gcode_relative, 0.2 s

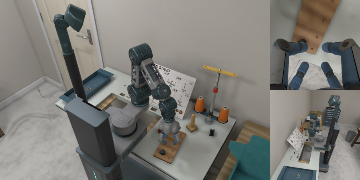R 152 -257 143, 3 -7 -100, -28 -96 6, 50, tips 0 -34 158, 35 0 157, 0 35 157, -34 0 157. Base. Camera -571 -647 1206, 58 50 -65, 60 -79 -7

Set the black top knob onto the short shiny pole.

G91 G1 X-18.2 Y18.9 Z-24.1 A2.4 B0.6 C-5.5 S50.0
